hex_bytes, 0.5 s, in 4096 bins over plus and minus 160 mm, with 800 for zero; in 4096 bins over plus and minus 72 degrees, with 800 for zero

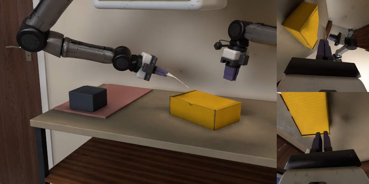R 344 279 1195, -16 99 5, 77 9 64, 9. L 98 274 1244, 92 35 17, 34 -94 5, 0. Base. Camera 451, 0 27 96, 100 0 0

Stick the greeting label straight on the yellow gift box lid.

800800800800800800E6651D83CB0D78AA8E724FCC800800800
